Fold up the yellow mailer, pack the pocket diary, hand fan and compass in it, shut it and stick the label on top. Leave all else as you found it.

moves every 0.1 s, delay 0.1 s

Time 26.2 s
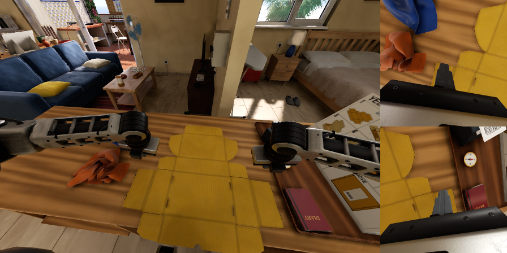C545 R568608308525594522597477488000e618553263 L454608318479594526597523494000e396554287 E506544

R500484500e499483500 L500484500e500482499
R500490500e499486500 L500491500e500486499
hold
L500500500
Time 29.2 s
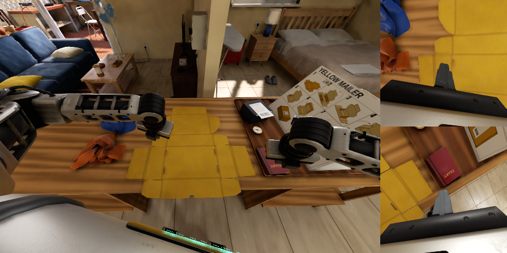C550 R578608299528594518594477476000e621551249 L466608324482594528595523482000e404552301 E513550

hold
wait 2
R481506517503493502514 L496511524496496495511
R462512535506486505528 L491522547491492491522
R453514542507483506500 L488527558489491489500
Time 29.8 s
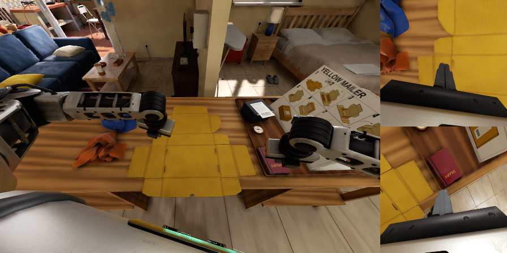C550 R575608302526594520595478478005e620552250 L466609329484595526596521482011e404552301 E514550

R454513541507484506514 L489526558490491489511
R456512539507484506500e478510526 L490525555491491489500
R457512538507484506513e478508524 L491526552491492489507
R460511536507485505500 L492530545493493491500
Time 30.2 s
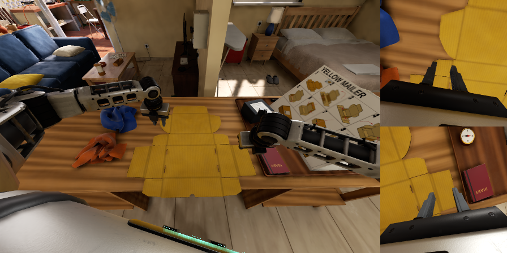C550 R556614319511593534599488500043e610558262 L461620352497600510600503494033e407554302 E514550

R463511532506486505500 L494533536495494493500
R463510532506487505514 L495531528496496495500
R459512535507486506500 L497518516
R455514538507484506514 L499506505
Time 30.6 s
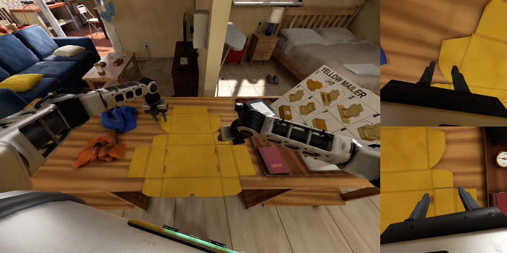C550 R541618331499591542598494517068e601562270 L458632367507600501600493502040e420560307 E514550

R455516539508483506500e468507518
R456520537507484506505
R461527534505489504500
R468530527503494502500 L500503500
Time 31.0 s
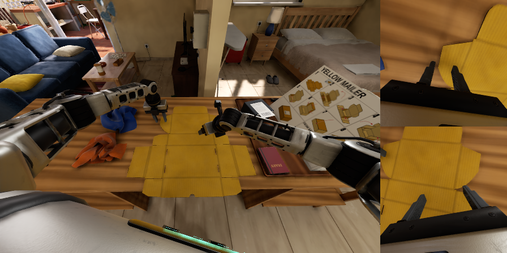C550 R522625347481586548592499539089e586566278 L458635370509600500600491503040e422560308 E514550

R482525515502497501500 L501508500
R495518504 L504511500
R501514500 L508507501
R501512500 L511502501
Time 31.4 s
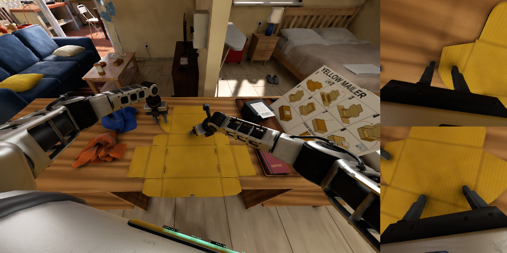C550 R511636356474583549588500547089e574570280 L458637369508600500600492503040e424562307 E514550

L510501501
R501512499 L510500501
L511497501
L511493501
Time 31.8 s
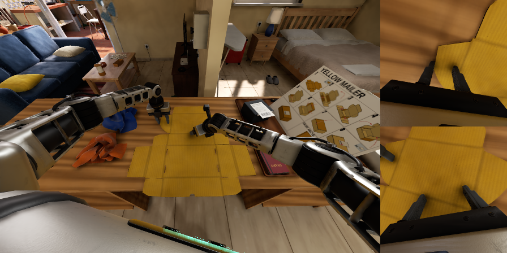C550 R511637357473582550588500547089e574571280 L461638370507600500600493504042e426562309 E514550

L512488501
L508485501
L504485501e495491503
L506486501
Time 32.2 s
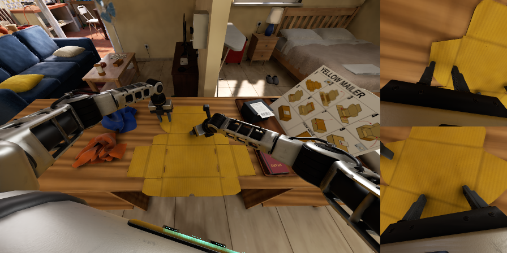C550 R511637357473582550588500547089e573571280 L464634370508600501600492503040e425561309 E514550

L509487501
L505490501500499497500
L490496501502499489500
L475504501504499481500
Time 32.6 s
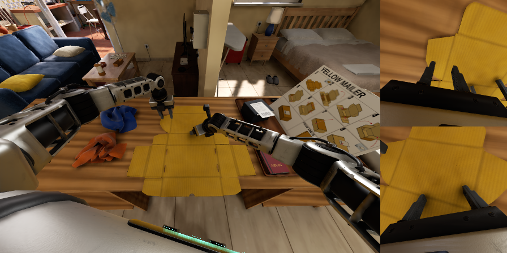C550 R511637357473582550588500547089e574571280 L467627370510599501599490503040e424558310 E514550

L476512501505499473500
L485517501505498469500
R500512499 L493515501505497469500
L500509502505497472500
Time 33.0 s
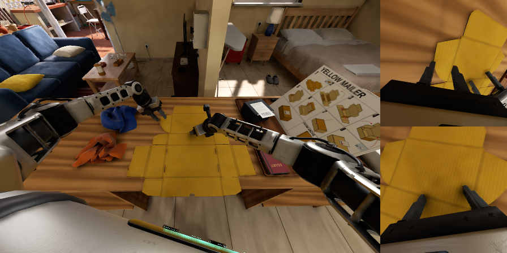C550 R511637357473582550588500547089e574571280 L459630370539592507592461503040e410563300 E514550

L510504502504498480500
L519499502502499488494
L526494501
L531492500499501498469
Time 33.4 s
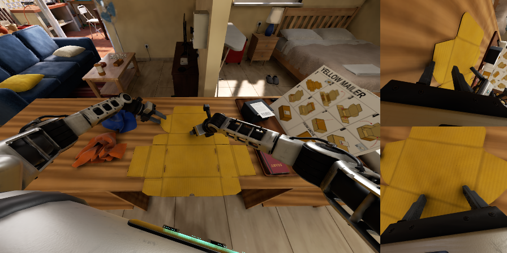C550 R511637357474582550588500547089e574571280 L460633370568571516572431503039e409570295 E514550

L513502501500501500500
L498508501501500500500
L495507501
L498503501
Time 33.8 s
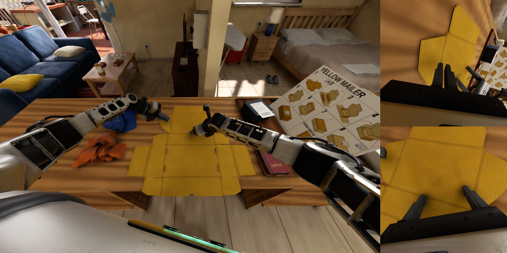C550 R511637357473582550588500547089e574571280 L468632370570570515571429502005e411571296 E514550

hold
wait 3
L500502502
hold
hold
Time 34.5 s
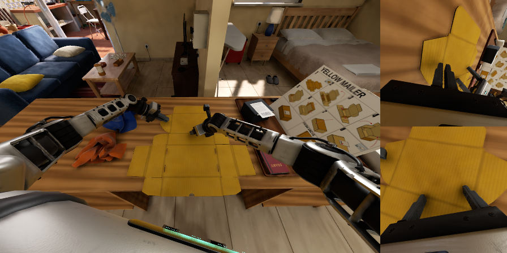C550 R511637357474582550588500547089e574571280 L467633370570570516571429501005e411572296 E514550

hold
L495502502497502514512e500485511
L489503503494503528525
L485503504493503534500
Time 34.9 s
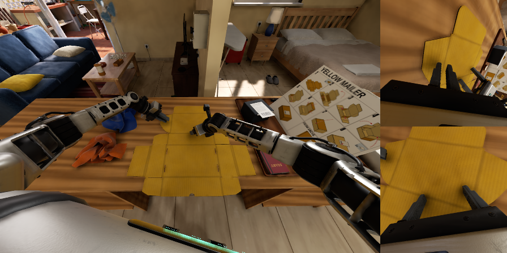C550 R511637357474582550588500547089e574571280 L466633371560579512580440502028e412569298 E514550

L484506503493502534509
L485507503494502531500
L487508502495502526500
L493510501497501515500
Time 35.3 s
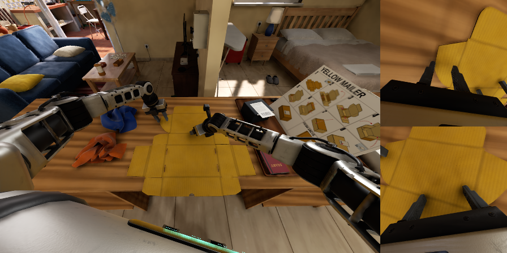C550 R511637357473582550588500547089e574571280 L459635371517598502598483503039e419561307 E514550

L498511501
L500509501
L501505501
hold
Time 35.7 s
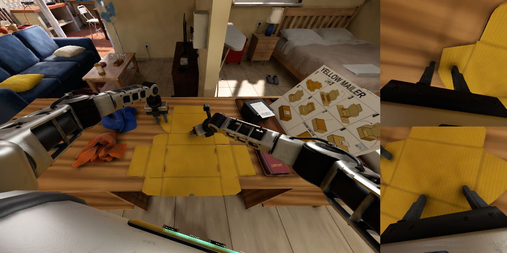C550 R511637357474582550588500547089e574571280 L458638371509600500600491503040e425561309 E514550

hold
L506503501
L512502501
L515502501
L512502501
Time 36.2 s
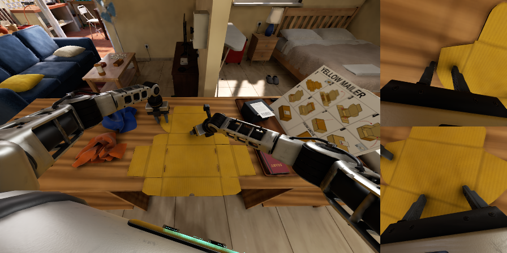C550 R511637357474582550588500547089e574571280 L460638371508600500600492503040e427561309 E514550

L511502501
L510502501500501498500
hold
hold
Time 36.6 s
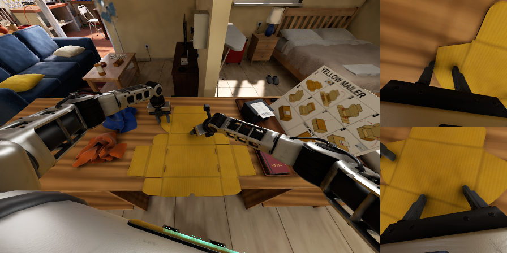C550 R511637357474582550588500547089e574571280 L461638371507600500600493503042e428561310 E514550

L510500500
L510498500
L510494500500501497507
L511492501
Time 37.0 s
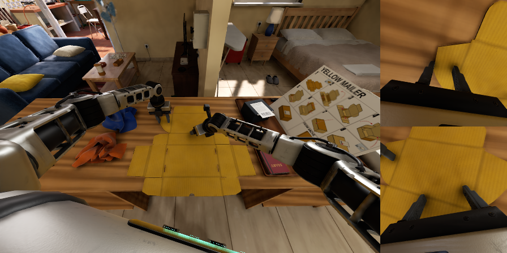C550 R511637357474582550588500547089e574571280 L461638371506600500600494503042e428561310 E514550

L512490501
L513488500
L515486500
L517486500
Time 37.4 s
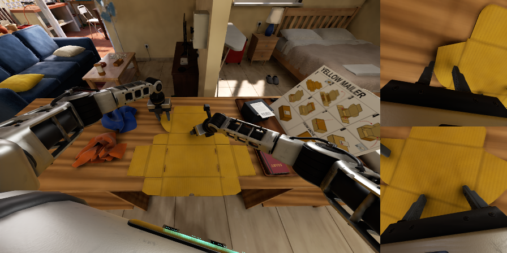C550 R511637357474582550589500546089e574571280 L462633372506600501600494503043e426559310 E514550

L519488500
L519490500e503493503
L516496500
L511501500
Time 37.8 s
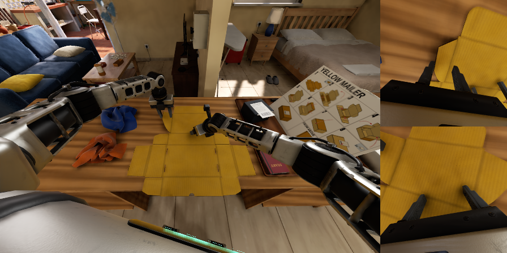C550 R511637357474582551589500546089e574571280 L466627372506600501600494503042e426557311 E514550

hold
hold
L494506500502500488500
L482508500504500479500
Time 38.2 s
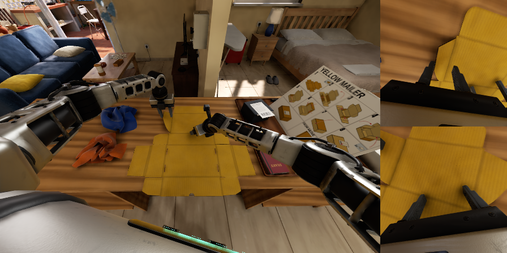C550 R511637357474582551589500546089e574571280 L466627372506600501600494503042e427556312 E514550

L478514499505499472500
L483516501505498469500
L491515501505497468500
L498510502505497471500
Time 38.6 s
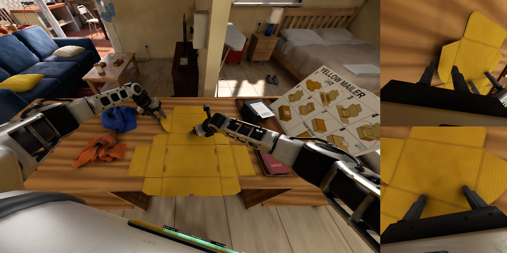C550 R511637357474582551589500546089e574571280 L459632371548587509588452502039e412562302 E514550

L507505502503498479500
L517500502502499487494
L526495501500500494500
L526493500499500498474
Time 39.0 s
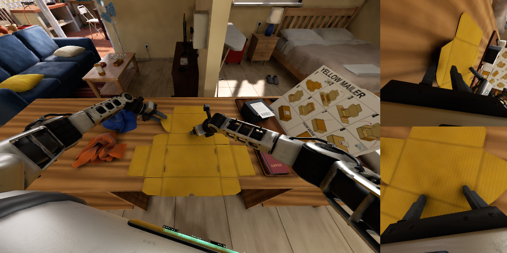C550 R511637357474582551589500546089e574571280 L463633371569571515571430502034e411570297 E514550

L516499501500500500500
L503507501502500500500
L501509500
hold
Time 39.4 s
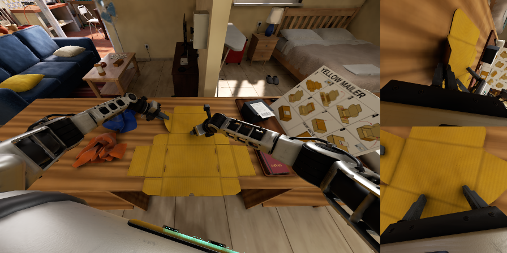C550 R511637357474582551589500546089e574571280 L467633371569570516571430501006e412571297 E514550

L501502501
hold
hold
R499499499
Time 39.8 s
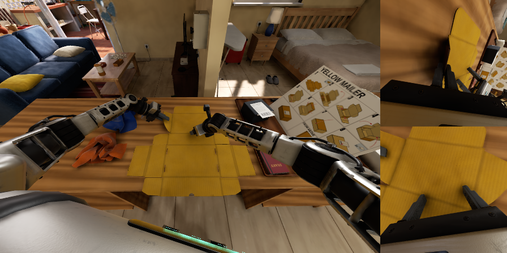C550 R511637357474582551589500546089e574571280 L467633371570570516571429501006e413571297 E514550

R500487494
R502483471499500500500e525495494
R506489446498500499500e537500484 L499499500500500500497
R507496429497500499500e538507476
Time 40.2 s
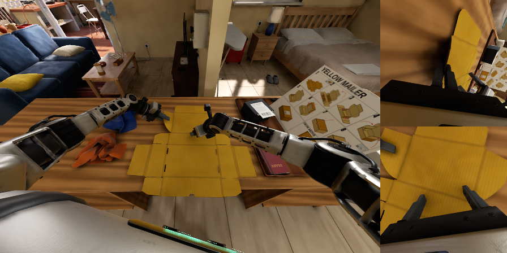C550 R512632348474583549589500547089e579570279 L467634371570570516571429501006e413571296 E514550

R507499421497501499500e535510471 L500500500500500500505
R508505418497501498500
R508514419497500498500
R506520438497500499500 L499501500500500500497
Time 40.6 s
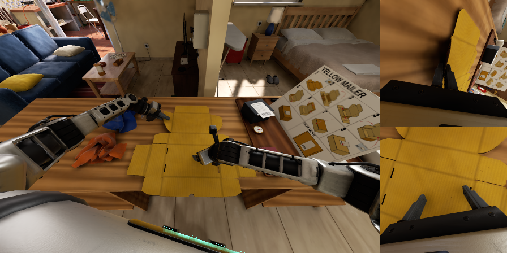C550 R515632319476585546589500546089e594573267 L467633371570570516570429501005e413571296 E514550

R503520470
R500515492 L500498500501501500505
L500493500505502498500
L500484498512503494500e482500488
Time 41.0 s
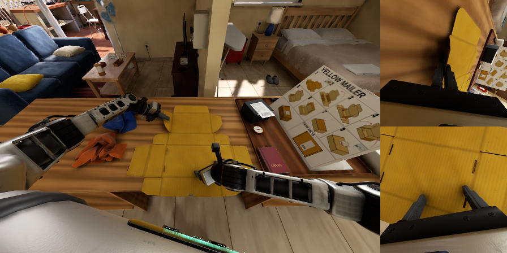C550 R517637304476586546589500546089e598578259 L467632371571569516570429499005e412571296 E514550

L499473493521504490500e470501476
L499463485529507487500
L498458477535511486500
L498457468540514487500
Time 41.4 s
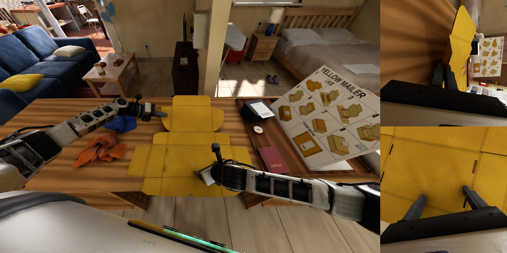C550 R517637304477586546589500546089e598578259 L467622368579553529560425473006e402572286 E514550

R500511498 L499459460543517488500
L499466454544523489500
L500474451542529490500e504516481
L501483449540534495500e504507496
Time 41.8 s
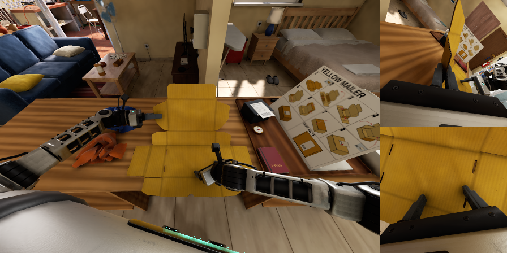C550 R517637304476586546589500546089e598578259 L466605352593520530536451420007e395578268 E514550

L502491448539537504500
L503499447539536514497
L504507448540533522500
L504515452540528526500
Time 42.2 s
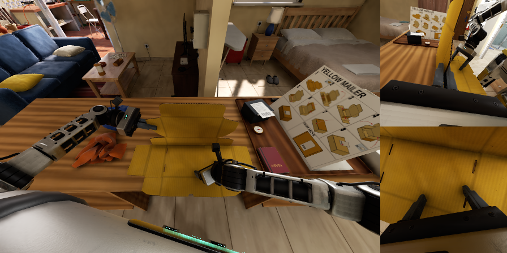C550 R517637304477586546589500545089e598578259 L466600327596525488484514402004e393577266 E514550

L504519458539522527503e476468492
L504520465535517525500
L503520473530512522500
L501515483521508516500
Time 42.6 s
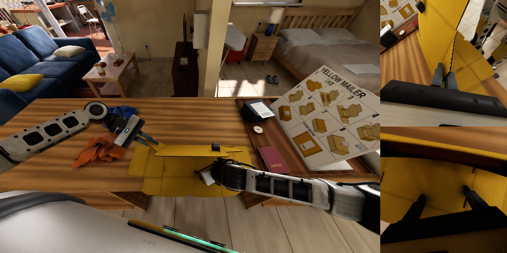C550 R517637304476586546589500546089e598578259 L468607312577563485449546428006e383565262 E514550

L501507492510504507500
hold
L500503498
L500503498498500501500
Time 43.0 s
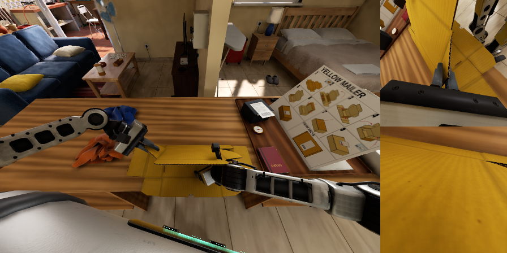C550 R517637303476586546589500546089e598578259 L468610308566575495437552442007e380559261 E514550

hold
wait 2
L500501501496499500505
L498492515482494496500
L496481532468488491507
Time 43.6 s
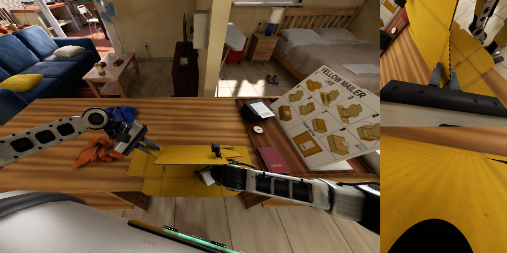C550 R517637304476586546589500546089e598578259 L468610308567574494438551440013e380559261 E514550

L495479543462481490500
L496482547460476492505
L498488550459474495500
R500509498 L498495553459474499500
